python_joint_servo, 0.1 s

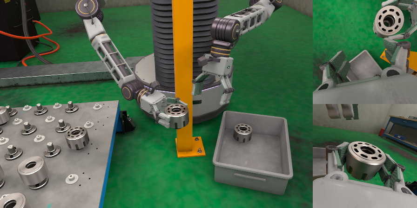R joints 41 33 -89 63 -129 -33 7, 646 -89 349, 69 71 -13, 71 -70 0, 87. L joints 41 16 -51 76 41 -73 -2, 656 31 421, 24 -23 -94, -68 -73 0, 99. Torso joints 18. Camera 1443 -143 901, -85 -2 -53, 2 100 -7
right.servo_j([0.711, 0.580, -1.559, 1.099, -2.246, -0.583, 0.115])
right.gripper.move(0.087)
left.servo_j([0.715, 0.286, -0.899, 1.320, 0.710, -1.282, -0.031])
left.gripper.move(0.099)
torso.move(0.018)

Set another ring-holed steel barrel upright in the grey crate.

right.servo_j([0.805, 0.470, -1.680, 0.991, -2.338, -0.633, 0.262])
right.gripper.move(0.078)
left.servo_j([0.711, 0.289, -0.898, 1.327, 0.707, -1.276, -0.029])
